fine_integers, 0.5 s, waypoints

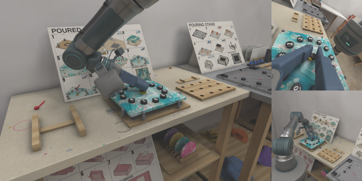R 580 34 56, -61 -62 -49, -76 64 14, 13. Base. Camera 253 497 280, 57 -72 -39, -79 -62 -2
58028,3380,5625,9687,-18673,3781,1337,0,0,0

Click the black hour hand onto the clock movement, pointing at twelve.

58068,3328,5688,9697,-18636,3797,12,9,2,-1
